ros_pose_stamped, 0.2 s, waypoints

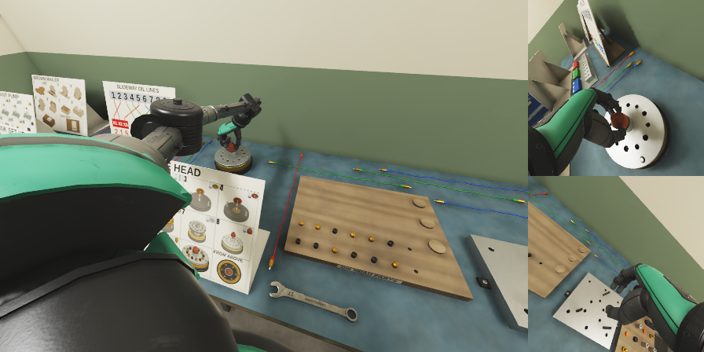R 601 -301 307, 1 0 -100, 87 50 1, 31, tips 15 23 124, 24 70 125, 6 70 125, -10 40 66, -21 39 60. L 490 653 104, 0 1 -100, 36 -93 -1, 30, tips 15 -26 124, 24 -71 125, 6 -71 125, -10 -40 66, -22 -39 59. Base. Head 43 40. Camera 71 59 558, 54 52 -66, 69 -73 -2
right_pose: {position: {x: 0.6013, y: -0.3008, z: 0.3073}, orientation: {x: 0.502, y: 0.865, z: 0.003, w: 0.005}}
right_gripper: {position: 0.0314}
right_thumb: {thumb_x: 0.0146, thumb_y: 0.0233, thumb_z: 0.1244}
right_index: {index_x: 0.0237, index_y: 0.0695, index_z: 0.1251}
right_middle: {middle_x: 0.0059, middle_y: 0.0699, middle_z: 0.1249}
right_ring: {ring_x: -0.0099, ring_y: 0.0404, ring_z: 0.0657}
right_little: {little_x: -0.0214, little_y: 0.0386, little_z: 0.0598}
left_pose: {position: {x: 0.4904, y: 0.6526, z: 0.1043}, orientation: {x: -0.983, y: -0.185, z: -0.003, w: 0.007}}
left_gripper: {position: 0.0302}
left_thumb: {thumb_x: 0.0152, thumb_y: -0.0259, thumb_z: 0.1243}
left_index: {index_x: 0.0241, index_y: -0.0707, index_z: 0.1252}
left_middle: {middle_x: 0.0062, middle_y: -0.0714, middle_z: 0.1255}
left_ring: {ring_x: -0.0098, ring_y: -0.0401, ring_z: 0.0656}
left_little: {little_x: -0.0215, little_y: -0.0394, little_z: 0.0591}
base: {forward: 0.0000, left: 0.0000, turn_left: 0.000}
head: {pan: 0.758, tilt: 0.705}

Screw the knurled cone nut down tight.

right_pose: {position: {x: 0.6015, y: -0.3012, z: 0.3070}, orientation: {x: 0.502, y: 0.865, z: 0.003, w: 0.005}}
right_thumb: {thumb_x: 0.0145, thumb_y: 0.0234, thumb_z: 0.1237}
right_ring: {ring_x: -0.0100, ring_y: 0.0404, ring_z: 0.0657}
right_little: {little_x: -0.0211, little_y: 0.0386, little_z: 0.0599}
left_pose: {position: {x: 0.4908, y: 0.6525, z: 0.1041}, orientation: {x: -0.983, y: -0.185, z: -0.003, w: 0.007}}
left_gripper: {position: 0.0130}
left_thumb: {thumb_x: 0.0157, thumb_y: -0.0364, thumb_z: 0.1213}
left_index: {index_x: 0.0230, index_y: -0.0644, index_z: 0.1237}
left_middle: {middle_x: 0.0062, middle_y: -0.0639, middle_z: 0.1230}
left_ring: {ring_x: -0.0098, ring_y: -0.0401, ring_z: 0.0636}
left_little: {little_x: -0.0210, little_y: -0.0394, little_z: 0.0571}
